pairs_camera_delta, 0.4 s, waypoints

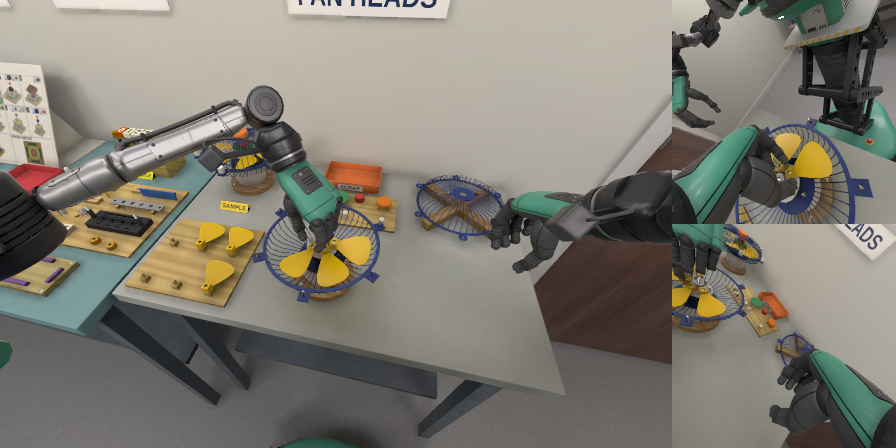R 264 44 426, 2 70 71, -21 -70 69, 30, tips 15 24 125, 21 69 126, 4 70 126, -12 70 122, -27 72 109. L -45 29 492, -3 68 73, -73 -51 45, 11, tips 15 -28 125, 15 -66 125, 6 -44 72, -10 -41 65, -22 -39 58. Base. Head 13 42. Camera 512, -1 -70 -72

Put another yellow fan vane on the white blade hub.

R: position x=+0 y=+0 z=+0 grip=-1 thumb thumb_x=+0 thumb_y=+0 thumb_z=+0 index index_x=+0 index_y=+0 index_z=+0 middle middle_x=+0 middle_y=+1 middle_z=-1 ring ring_x=+0 ring_y=+0 ring_z=-1 little little_x=+0 little_y=+0 little_z=+0 | L: position x=-58 y=-22 z=-31 rotation rx=-1.2 ry=-6.0 rz=-6.1 grip=-1 thumb thumb_x=+0 thumb_y=+0 thumb_z=+0 index index_x=+0 index_y=+0 index_z=+0 middle middle_x=+0 middle_y=+0 middle_z=+1 ring ring_x=+0 ring_y=+1 ring_z=+1 little little_x=+0 little_y=+0 little_z=+0 | base forward=+0 left=+0 turn_left=+0.0
